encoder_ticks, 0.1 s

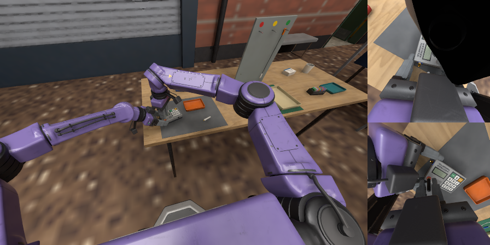R joints 101 14 83 72 66 108 145, 558 -22 892, 0 0 -100, 84 -54 0, 18. L joints 98 35 69 94 -55 -32 -18, 577 -8 845, 26 -69 -67, -94 -35 0, 71. Torso joints 637. Camera 125 -18 1347, 61 -15 -78, -24 -97 0
3192,2206,2992,2869,2804,3282,3703,18,3168,2445,2831,3116,1418,1679,1838,71,637

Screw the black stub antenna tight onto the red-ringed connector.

3211,2205,2965,2871,2840,3257,3320,18,3167,2447,2832,3117,1418,1681,1836,61,637
